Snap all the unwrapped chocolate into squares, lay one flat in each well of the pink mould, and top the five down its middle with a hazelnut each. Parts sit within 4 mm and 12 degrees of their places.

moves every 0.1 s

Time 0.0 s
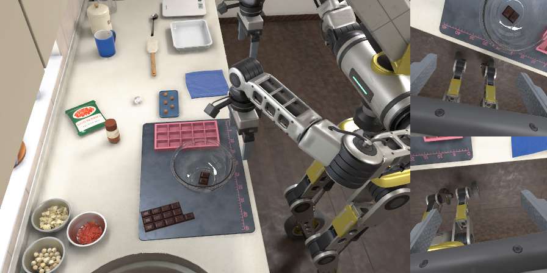C547 R534679512500600500478500598110e582625566 L523687420500600500478500598110e571643367

hold
R500503500 L500503500
R500510500e500509500 L500510500e500509500
R500518500e500518500 L500518500e500518500
R500522500e500522500 L500522500e500522500
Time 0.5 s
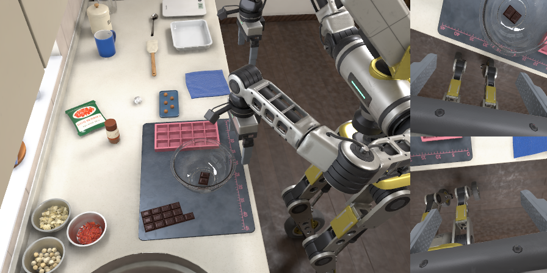C547 R534683512500600500478500598110e582629566 L523691420500600500478500598110e571647367

R500521500e500521500 L500521500e500521500
R500516500e500519500 L500516500e500518501
R500508500e501511500 L500508500e500510501
hold
hold
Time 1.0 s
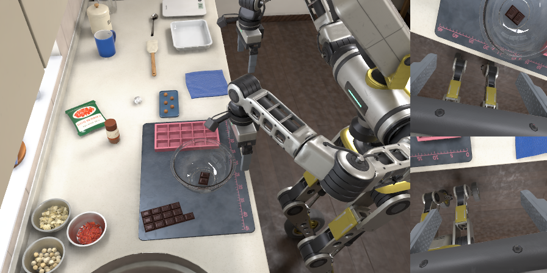C547 R534690512500600500478500598110e582636566 L523698420500600500478500598110e571654367

hold
hold
B500500502
B502500509
B504500520
B506500531
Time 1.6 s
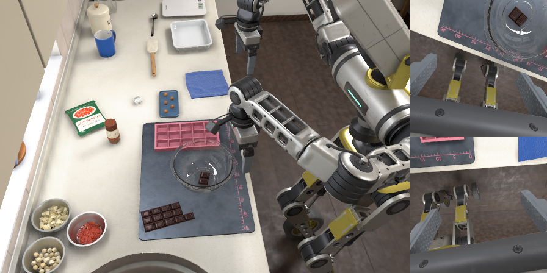C547 R532690511500600500476500597110e578636565 L523698418500600500476500597110e573654365

R499500499 L500500499 B508500542
L500500499 B510501552
B511501560
R500500498 L500500498 B512501566
L501500499 B513501572
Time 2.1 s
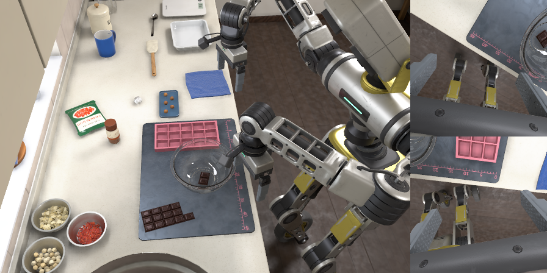C547 R518690485500600500456500590110e552636549 L529698393500600500456500590110e588654353

B514501575
B514501576
B514501575
B514501573
B513500569
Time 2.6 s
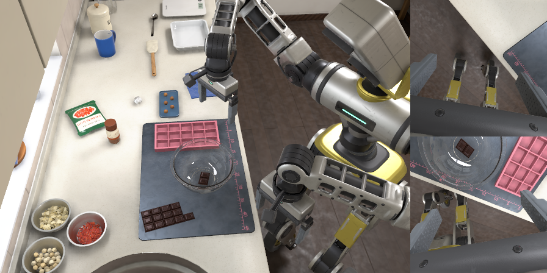C547 R508690449500600500432500573110e522636519 L545698363500600500432500573110e613654342

B512500563
R500500501 B510501556
B508501547
L500500500 B507500537
L499500501 B505500525
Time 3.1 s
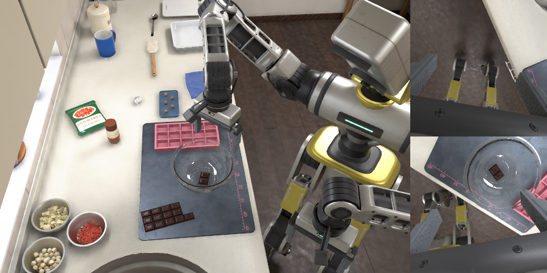C547 R507690422500600500419500558110e507636495 L561698346499600500419500558110e632654339

R499500501 B503500514
R500500502 L499500501
hold
hold
hold
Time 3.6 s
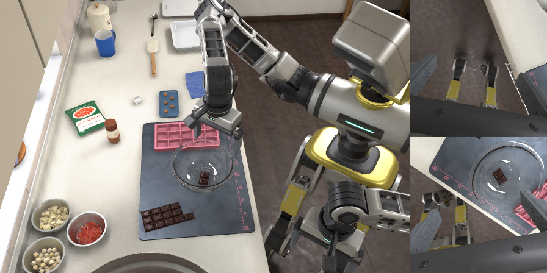C547 R507690420500600500417500556110e506636492 L562698344500600500417500556110e633654339

hold
hold
R499500501500502500500
R497500503500504500500
R495499506500507501500
R493499508499511501500
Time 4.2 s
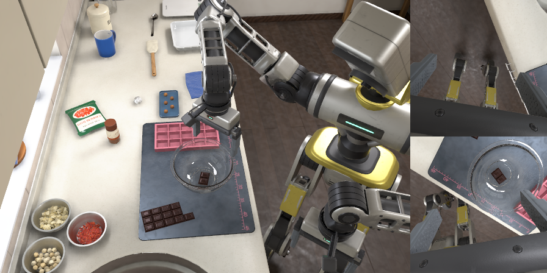C547 R507690420500600500420500560110e506637493 L562698344500600500417500556110e633654339

R492499510499514501500e504502511
R491499513499517501500e505502513
R490499515499519501500e504505515
R489500516499522500500e504507516
R489501517499524499500e504509517
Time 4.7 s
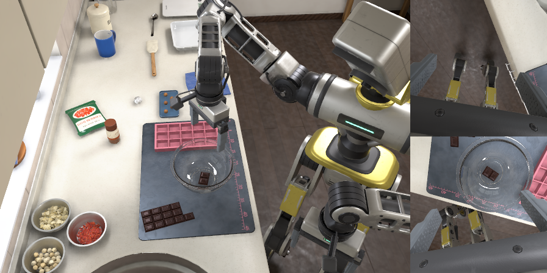C547 R502690427498600498442500582110e508640501 L562698344500600500417500556110e634654339

R490502518499526499500e504511518
R491504519499528499500
R492505519498529499500
R493507517498530498500
R494508516499530497500e501518515
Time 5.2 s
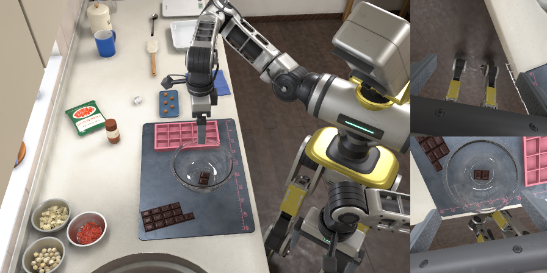C547 R496692438499600495498505600110e510648511 L562698344500600500417500556110e634654339

R496510514499530496500e499522513
R497511512499531495500e499522511
R499512510500530495500e498523509
R500512506500529495500e496523505
R502513503500528495500e496522503
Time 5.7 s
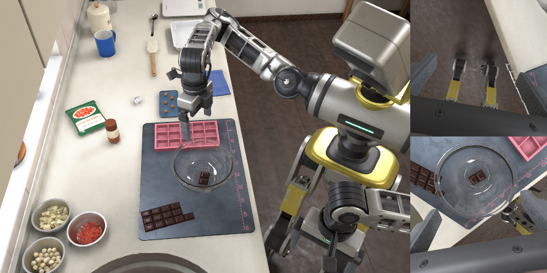C547 R495698444505600492553504585110e509660517 L562698344500600500417500556110e634654339

R502513501501527496500e495521501
R503511499502526496500e493521498
R504510496502525496500e492519495
R504510494503524497500e491517493
R504508494503522498500e490515490
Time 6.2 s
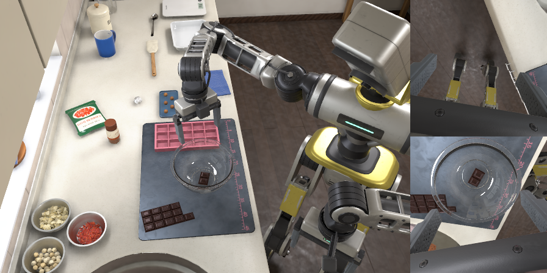C547 R496704443508599492585498553110e505671515 L562698344500600500417500556110e634654339

R504506493503520499500e491512491
R504505493503519499500e492507490
R503504493503518500500e491506490
R503503493503517501500e492505490
R503502494503516501500
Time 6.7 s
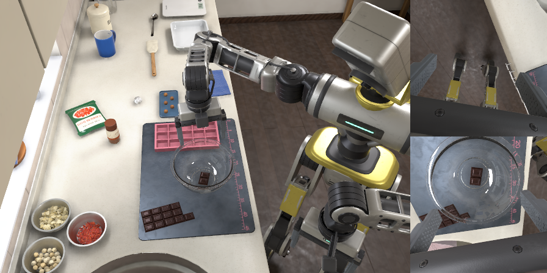C547 R499707439506600495599494515110e501675510 L562698344500600500417500556110e634654339

R502501494503514502500
R501500495503512502500
R501500496502510502500
R500500496502509502500
R500499497502507502500e497498495
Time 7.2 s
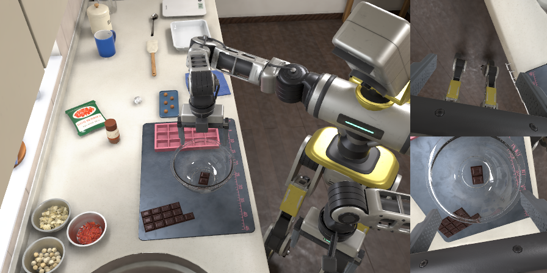C547 R499707436502600499600498492110e498676505 L562698344500600500417500556110e633654339

R500499498501505502500
R501500499500504501500
hold
hold
R500512500500500501460
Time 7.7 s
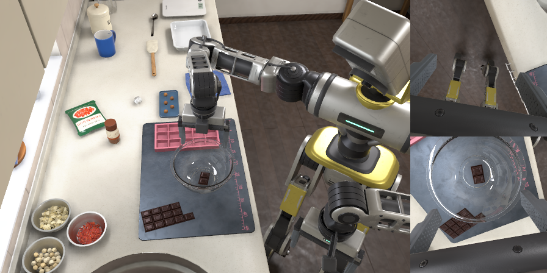C547 R499707436501600500599499486110e497676504 L562698344500600500417500556110e634654339

R500526501500501501460
R501540504500502500460
R501550507500502500460
R502554507500502500500
R502553505
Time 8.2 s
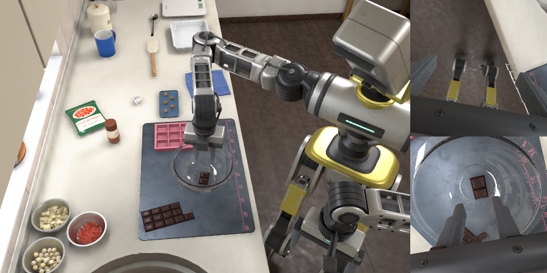C547 R500730438500600500599500483037e501675510 L562698344500600500417500556110e634654339

R501543503499501500500
R500531502
R500516501
hold
R500500500
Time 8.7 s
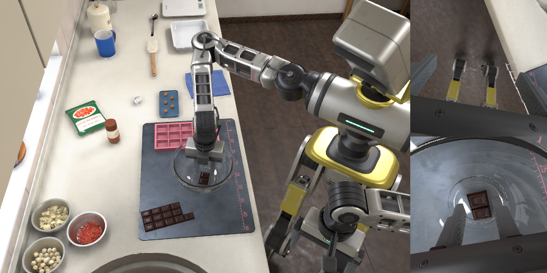C547 R500744439500600500598500482037e501675510 L562698344500600500417500556110e634654339

hold
R500501500
R500506500
R499512501
R500512501
R500509500
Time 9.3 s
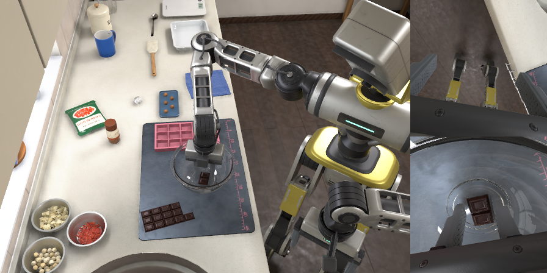C547 R500748440500600500598500482037e501676510 L562698344500600500417500556110e634654339

R500505500
R500502500500500500489
hold
hold
hold
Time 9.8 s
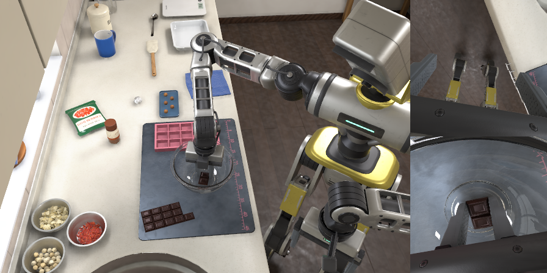C547 R500750439500600500598500482029e501676509 L562698344500600500417500556110e634654339

R500500500502500500500
R500500501508500498500
R500498501512500498500
R500496501502500500500
R500491502490500502500
